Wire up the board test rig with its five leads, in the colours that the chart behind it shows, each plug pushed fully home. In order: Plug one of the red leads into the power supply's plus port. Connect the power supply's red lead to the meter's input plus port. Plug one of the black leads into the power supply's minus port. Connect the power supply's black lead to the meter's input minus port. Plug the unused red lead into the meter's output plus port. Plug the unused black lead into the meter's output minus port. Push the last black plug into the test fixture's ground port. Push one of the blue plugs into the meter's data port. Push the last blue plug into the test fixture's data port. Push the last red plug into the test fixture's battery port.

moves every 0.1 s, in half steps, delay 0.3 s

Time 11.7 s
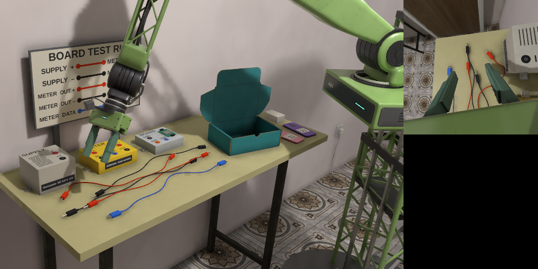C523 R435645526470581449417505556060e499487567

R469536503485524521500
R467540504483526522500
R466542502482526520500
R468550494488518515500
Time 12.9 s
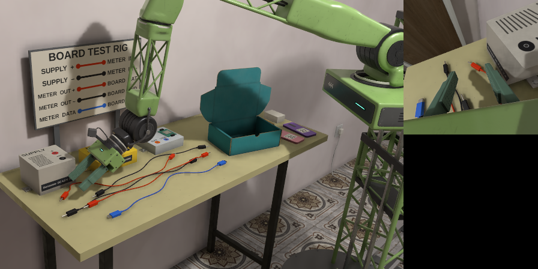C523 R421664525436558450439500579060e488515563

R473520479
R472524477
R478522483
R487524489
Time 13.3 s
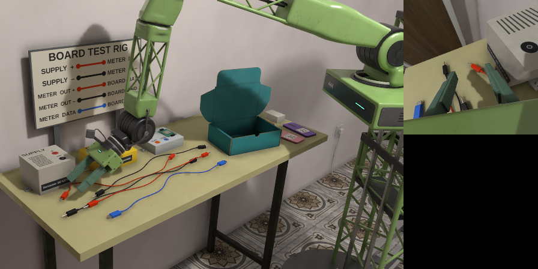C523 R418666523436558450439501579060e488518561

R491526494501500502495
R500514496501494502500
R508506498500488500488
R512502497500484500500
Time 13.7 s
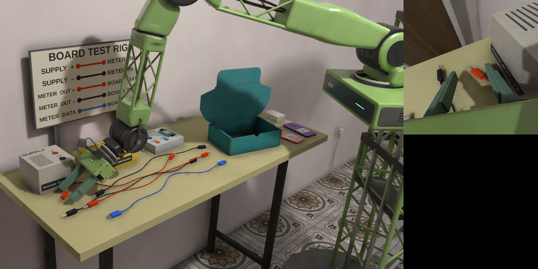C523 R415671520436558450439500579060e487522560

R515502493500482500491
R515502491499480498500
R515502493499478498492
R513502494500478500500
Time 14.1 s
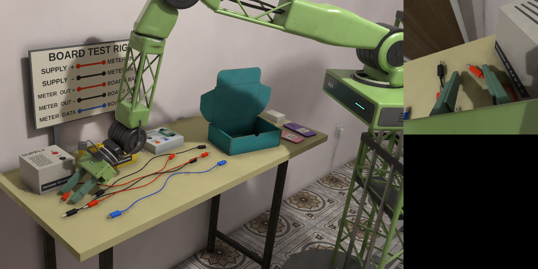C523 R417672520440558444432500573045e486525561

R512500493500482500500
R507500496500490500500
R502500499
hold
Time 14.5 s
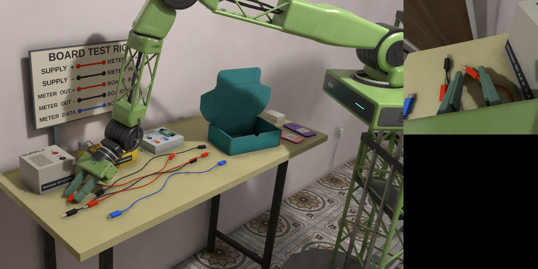C523 R420673518450558436421500561033e485525565

hold
R498500489498486501500
R497502483498474501487
R496502490500482500500
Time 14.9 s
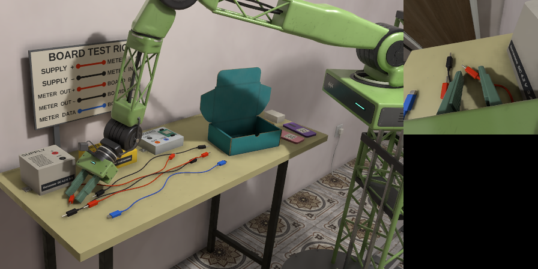C523 R420673517452558434419500559033e485526566

R497500495500494500470
R500502496
R499504498
R499504498
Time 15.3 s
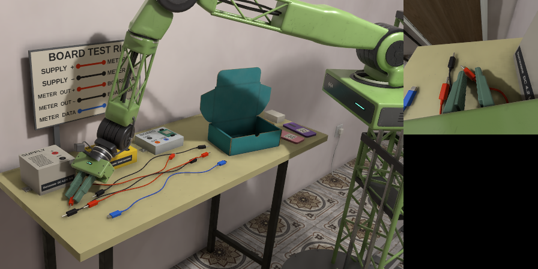C523 R420673515460557428413500549014e484528567

hold
hold
hold
hold
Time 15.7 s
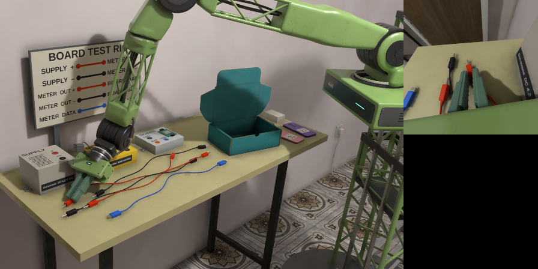C523 R419673515460557428413500549010e484528567

R503502501502500499518
R505500501
R504498502
R501498502
hold
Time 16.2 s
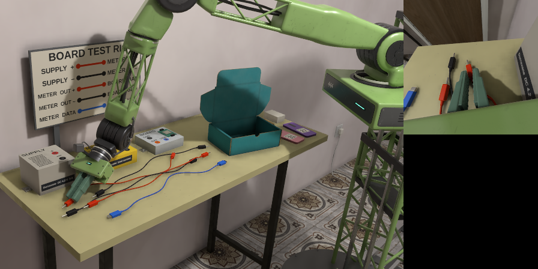C523 R420673515460558429413500549015e484528567

hold
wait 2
R494500490
R487500480
R490502480
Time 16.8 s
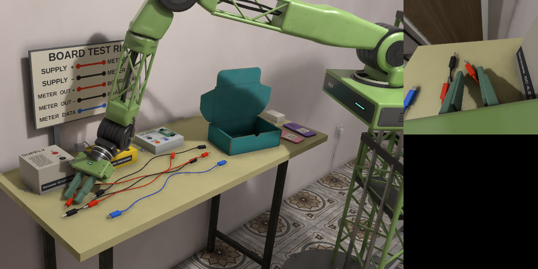C523 R420673515460558429413500549028e484527567

R495500491500500500472
R499500498
R500502500
hold
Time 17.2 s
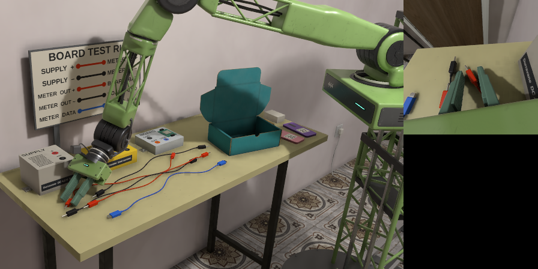C523 R418673512460558429413500549025e484528565

R500504500
hold
hold
R508482509502500499500
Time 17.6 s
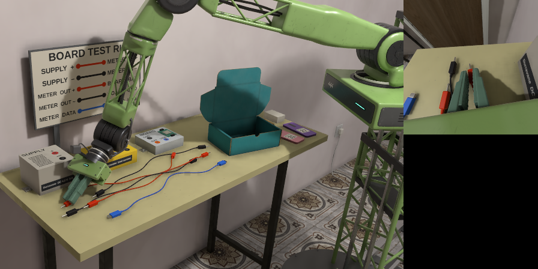C523 R418673512460558429413500549011e484528565

R517458520504500500500
R529432532513498502500
R539426537520494502500
R545422538526490505500
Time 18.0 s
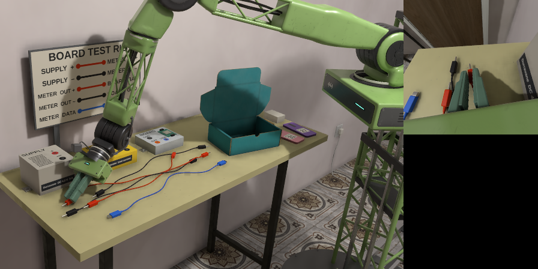C523 R420668514460559429413499549010e485523566

R546426537532488506500
R547434535534486505500
R543444532534484505500
R535452530535482507500
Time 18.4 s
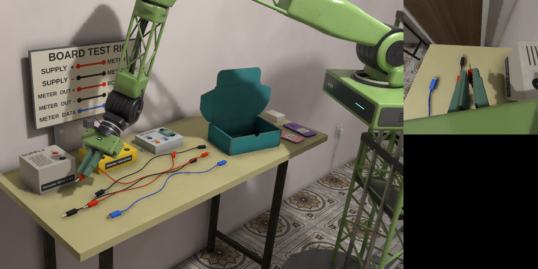C523 R429652522461569439410487542010e493500568

R528458527533480508500
R523466526533480508500
R517474525532482506500
R512480523532482506500
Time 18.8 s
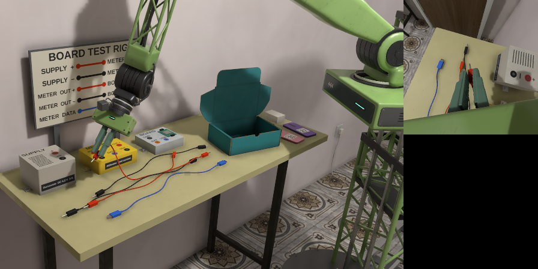C523 R436642528464579451407475528010e499486568

R506486522532480506500
R501490521534480505500
R498494520533480504500
R495496519531480505500
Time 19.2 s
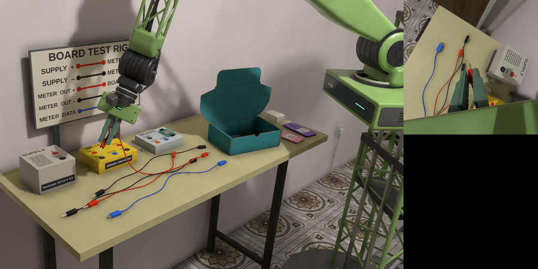C523 R440637534465587466406465507010e505475565

R492498521531480505500
R493500519533480504500
R490500518532480502500
R488500519531480500500
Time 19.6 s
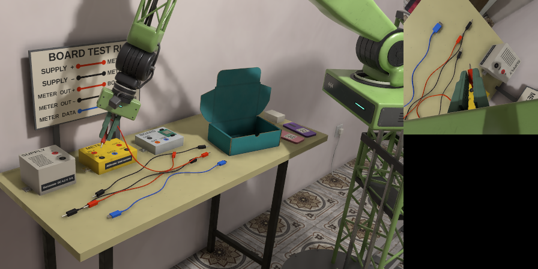C523 R439635538466592482408463483010e508472562

R488500519532482499500
R487502517532482499500
R481502514532480499500
R473504514532480499500
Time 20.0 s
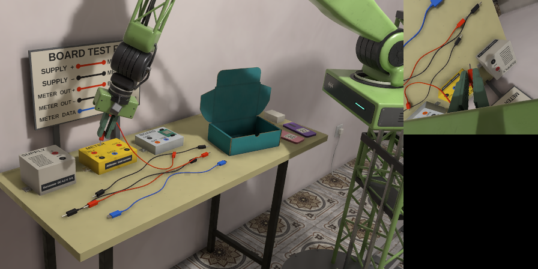C523 R437635543467594499413469461010e509473558

R465508512532480499500
R444512504533482501500
R423518498532482502500
R411528496528486504500
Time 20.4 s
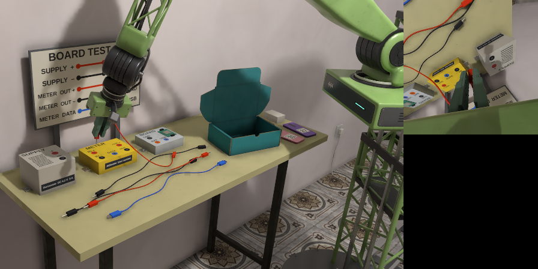C523 R432636546466593517420482442010e508476553

R405532502523490507500
R414532513519492505500
R430532524516496504500
R448526530
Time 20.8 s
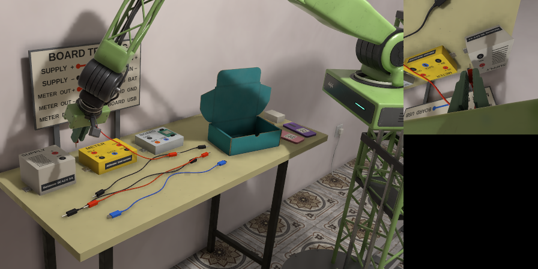C523 R413642546462586534429496430010e501494546

R466518528505500504500
R483508518
hold
hold
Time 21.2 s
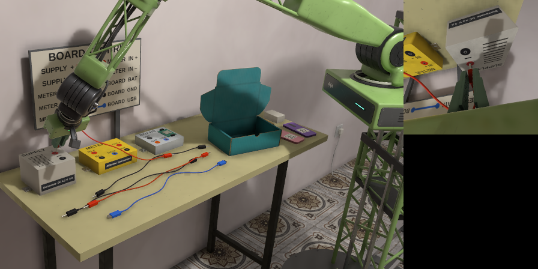C523 R402647551460582540430501429010e496504547

hold
hold
hold
hold
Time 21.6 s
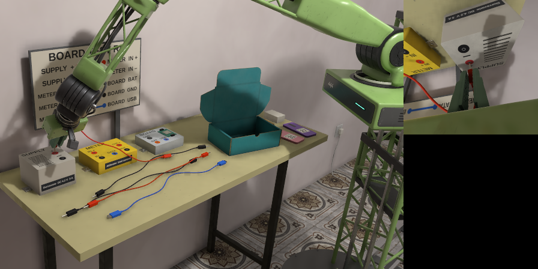C523 R401648552459582541430501429010e495506548

R500502500
R498506501
R498506501
R500506500
R502506499
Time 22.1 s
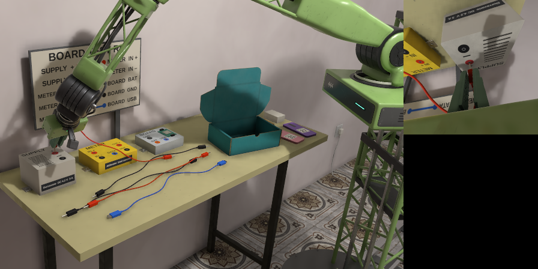C523 R401648552459582541430501429010e495506548

R500508500
hold
hold
hold
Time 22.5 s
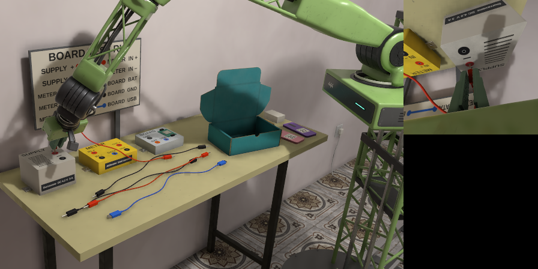C523 R401650552459582541430501429010e495507548

hold
R500508500
R500516500
R500520500
R500518500
R501518502
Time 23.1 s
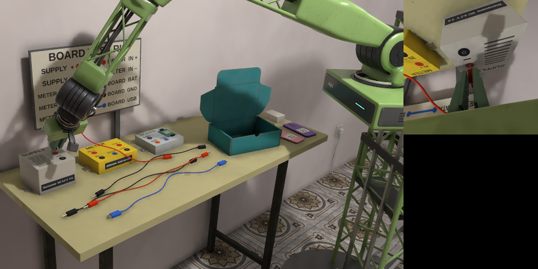C523 R401650552459581541430501429010e494508548

R501522502
R501520502
hold
hold
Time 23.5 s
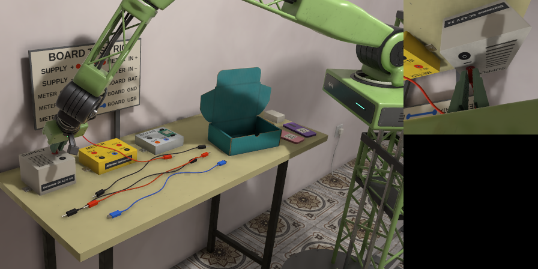C523 R401652552459581541430500429010e494510547

R500510500
R500506500499500498513
R501504502
hold
hold
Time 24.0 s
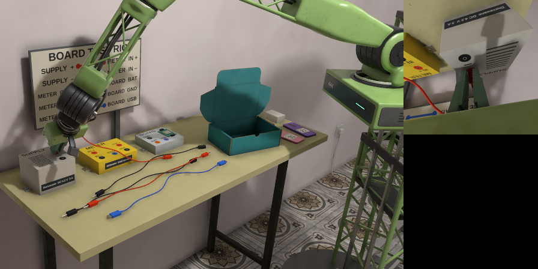C523 R400653552459581541430501429011e494510547

hold
hold
R508480490500498500500
R521460478500494500500
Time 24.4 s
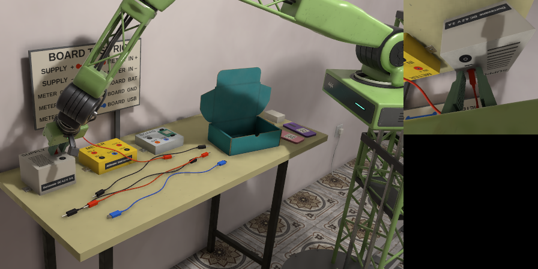C523 R401653552459581541430501429024e494510548

R536448464500486500500
R544452457499476498500
R546468467498470497500
R544486480495466496500
R540500497493464493500
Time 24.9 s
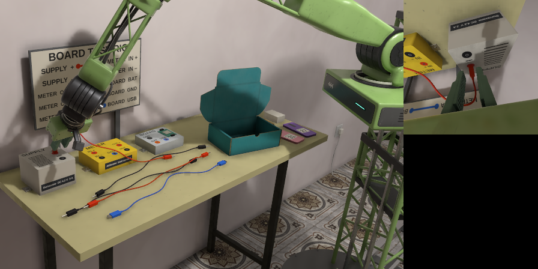C523 R405646548457581539434500425024e498502545

R538506509492466491500
R538508516490466487500
R541512522489466486500
R543512525489468486500
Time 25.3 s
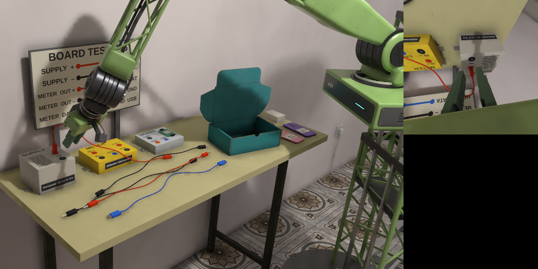C523 R415642543451584525455500411024e502490547

R546512528490470483500
R546514528490470480500
R547514530490470480500
R546512528493472481500
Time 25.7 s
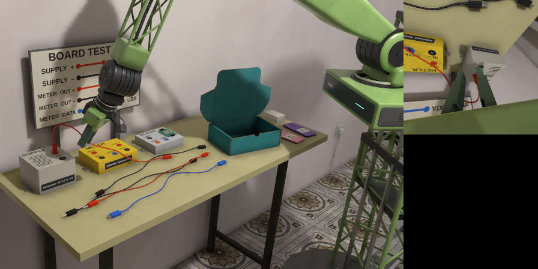C523 R424644547455589506478496402024e502484557

R542510526496476482500
R542512526497478480500
R545512528500476477500
R548512532502472476500
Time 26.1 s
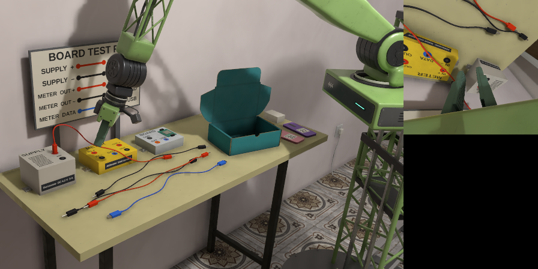C523 R434646553469595492500491400024e501482568

R549512534503472477500
R550512533504472476500
R549510531509472476500
R545510531511474477500
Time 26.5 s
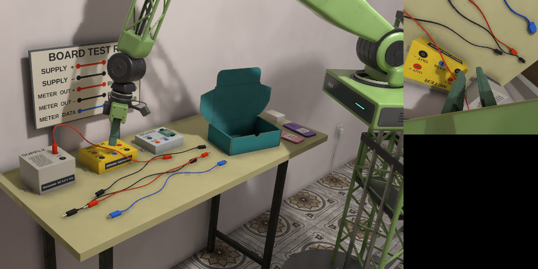C523 R445649561489599487519489402024e500482576

R545510531511474477500
R542510531514474477500
R539510530517474478500
R537508526518474480500
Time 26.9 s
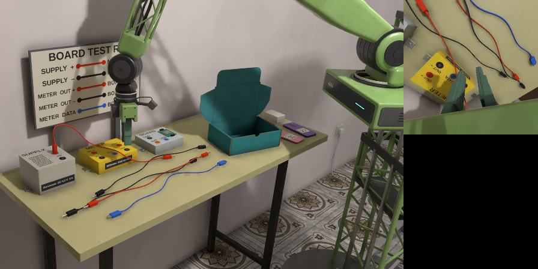C523 R454651567506599492535490407024e499483578

R538508528518474480500
R537506526521474480500
R535508526522476482500
R533508524522476482500
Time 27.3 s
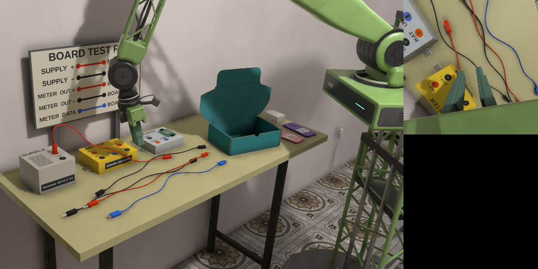C523 R463653573522597506552494415024e497487576

R532508525523476484500
R529506524524476485500
R529506524524476485500
R529508524525476483500
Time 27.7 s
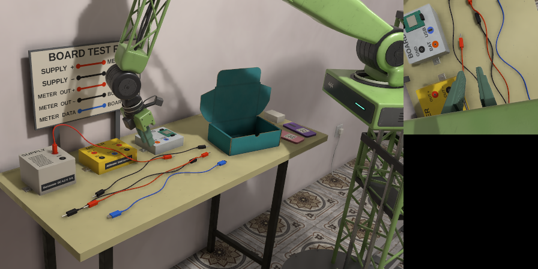C523 R471655579533591526566497425024e496491571

R526508524526476484500
R526510524524474485500
R527516526524476485500
R527524528524478485500
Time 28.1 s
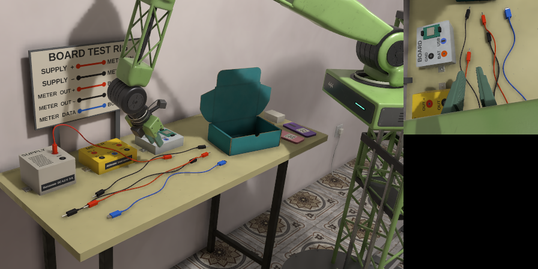C523 R478656586536578550580501440024e494499561

R526536531520482487500
R521536527515488491500
R510520517
hold
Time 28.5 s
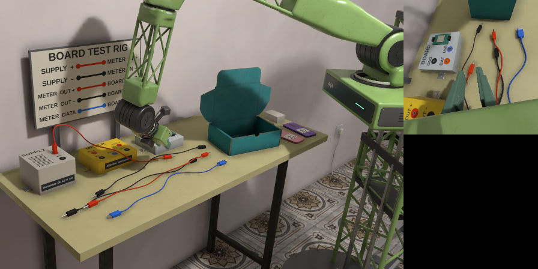C523 R483660591534566567589501454024e492507556

R500500500
hold
hold
R497500499500514500500
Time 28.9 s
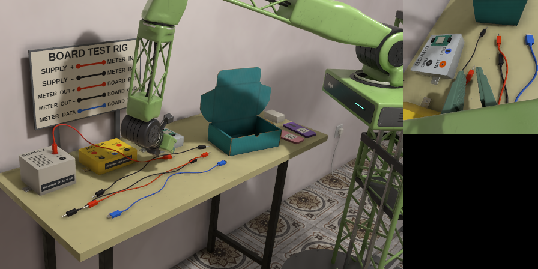C523 R486664595533560573591501459024e490514555

R493502500498528501500
R489506502497534502500
R493506500497534502500
R493506500497532502500
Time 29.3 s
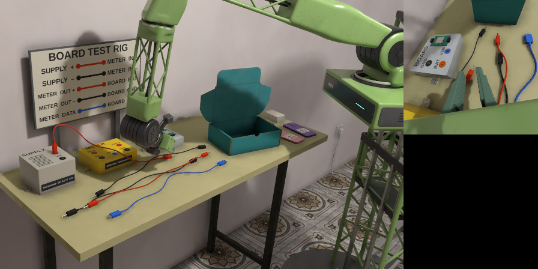C523 R486665594535560572589501455024e490515556

R494508501497532502500
R499512505497532502500
R504516507498532501500
R510520508498528501500
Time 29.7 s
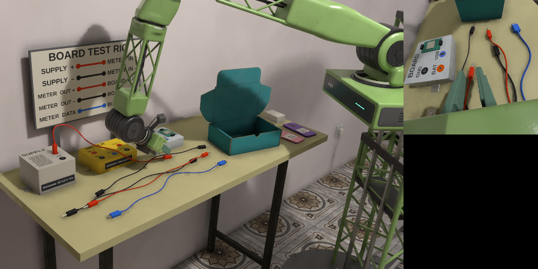C523 R484666594551562559575501434024e487517564

R513524511498522501500
R513524511498514501500
R511520507498506501477
R507512503
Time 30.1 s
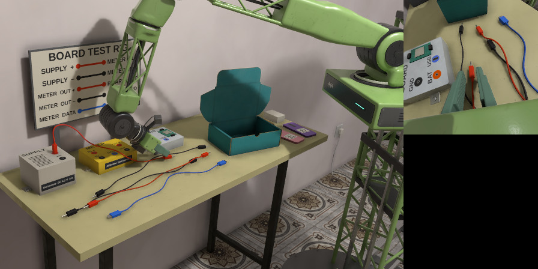C523 R485670596563564544557500418024e484522575

R503506501
hold
hold
hold
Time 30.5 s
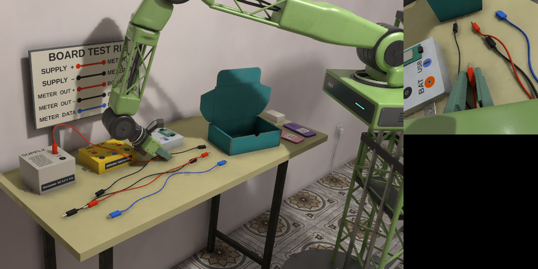C523 R487673597565564540553500415013e483524576

hold
R491478494499502505500
R482454485496502509500
R475432478492506517500
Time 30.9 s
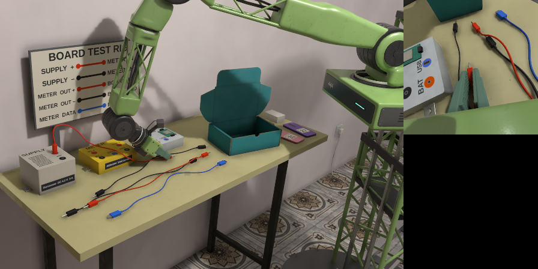C523 R487673597565564540553500415010e483524576

R472426473487510524500
R474424473484514528500
R477432474482518528500
R477442474483518527500
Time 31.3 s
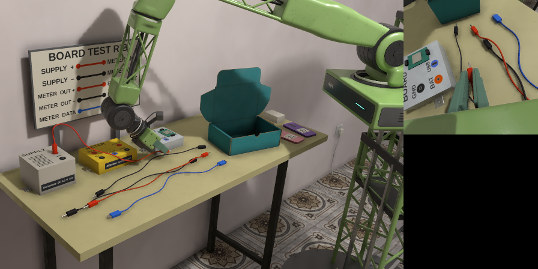C523 R483665594561570537551501414010e487513576

R477448474484518528500
R477454474485518530500
R475460478485520530500
R472466477484520528500
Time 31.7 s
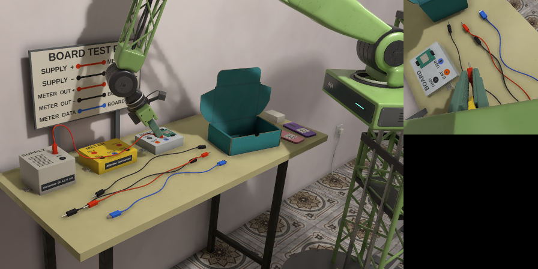C523 R477649588546587519538500408010e497486581

R469470477487520529500
R467478476490520530500
R464484475490520530500
R459488476491520531500
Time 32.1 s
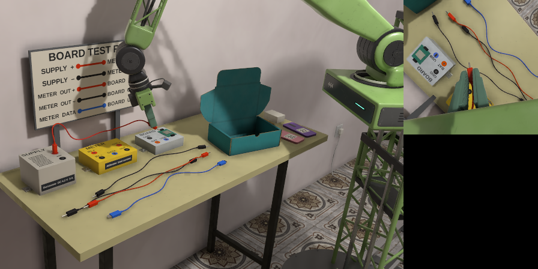C523 R472641583530595505526497404010e502476584

R458492477494520532500
R457496475495520531500
R454496474497520530500
R454498474500522531500
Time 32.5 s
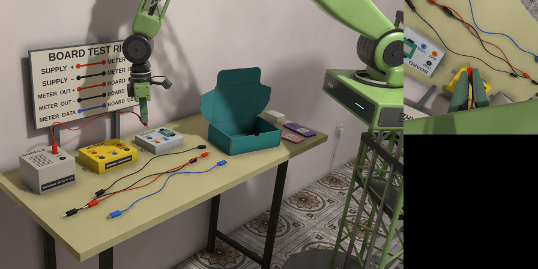C523 R464637578507600496512495401010e507468585

R452498475501522532500
R450502476504520533500
R450508479505520532500
R445520482509520530500
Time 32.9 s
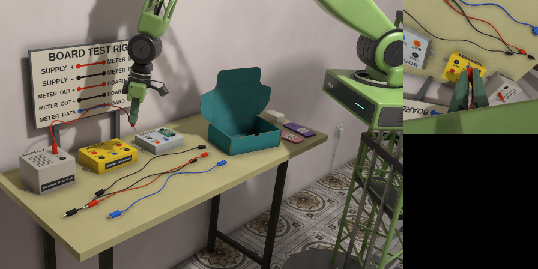C523 R453636572481598495495494400010e508467579

R442536486511520529500
R441560499511522526500
R442574512511520522500
R444570527510518517500
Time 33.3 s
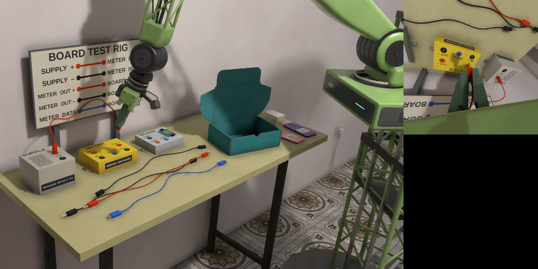C523 R443638568461592502483495402010e507471573

R451554535508516514500
R460536534505512511500
R468522529502506508500
R484510517
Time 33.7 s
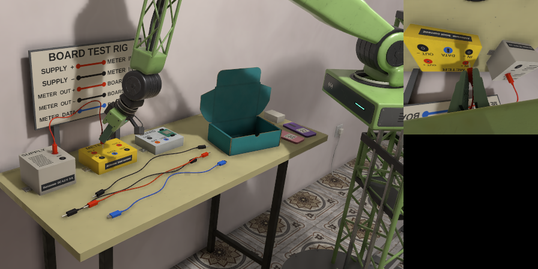C523 R430652570448584517469499405010e498488567

R496502505
R500500500
R500500500500502500500
hold
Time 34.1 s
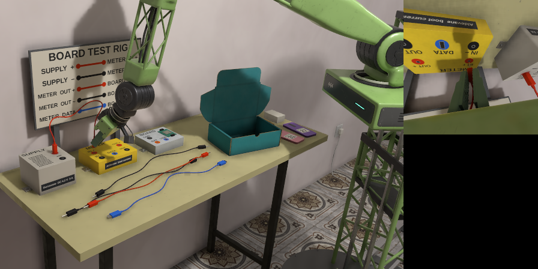C523 R424657576445580522463500407010e494496569

hold
R500502500
R499506498
R499506498
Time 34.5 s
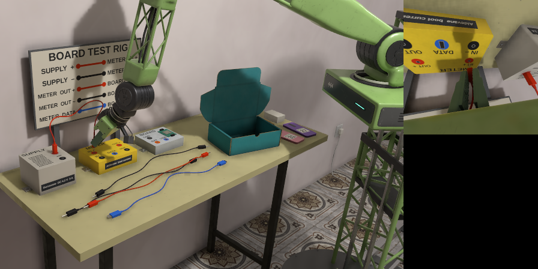C523 R424657576445580522463500407010e494496569

R500506500
R500506500
R500508500
hold
